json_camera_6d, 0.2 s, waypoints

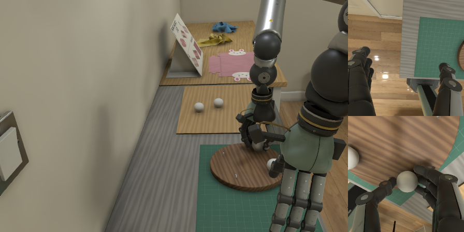R 270 86 1045, 6 89 45, -61 -32 72, 37, tips 0 -26 145, 23 24 146, 0 29 147, -23 23 146. L 187 141 568, -19 86 48, 11 -47 88, 126, tips 0 76 145, 23 -74 147, 0 -74 147, -23 -74 147. Base. Camera 617, -7 -89 -45
{"right": {"position": [0.270, 0.086, 1.045], "rotation": [-0.786, 0.322, -0.527, -0.614, -0.320, 0.721], "gripper": 0.037, "thumb": [0.000, -0.026, 0.145], "index": [0.023, 0.024, 0.146], "middle": [0.000, 0.029, 0.147], "ring": [-0.023, 0.023, 0.146]}, "left": {"position": [0.187, 0.141, 0.568], "rotation": [-0.976, -0.218, 0.001, 0.105, -0.468, 0.877], "gripper": 0.126, "thumb": [0.000, 0.076, 0.145], "index": [0.023, -0.074, 0.147], "middle": [0.000, -0.074, 0.147], "ring": [-0.023, -0.074, 0.147]}, "base": [0.000, 0.000, 0.000]}

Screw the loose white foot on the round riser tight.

{"right": {"position": [0.269, 0.086, 1.046], "rotation": [-0.967, 0.167, -0.194, -0.248, -0.425, 0.871], "gripper": 0.020, "thumb": [0.000, -0.007, 0.138], "index": [0.023, 0.015, 0.144], "middle": [0.000, 0.015, 0.144], "ring": [-0.023, 0.014, 0.144]}, "left": {"position": [0.187, 0.140, 0.569], "rotation": [-0.979, -0.205, 0.008, 0.104, -0.466, 0.879], "gripper": 0.126, "thumb": [0.000, 0.076, 0.145], "index": [0.023, -0.074, 0.147], "middle": [0.000, -0.074, 0.147], "ring": [-0.023, -0.074, 0.147]}, "base": [0.000, 0.000, 0.000]}
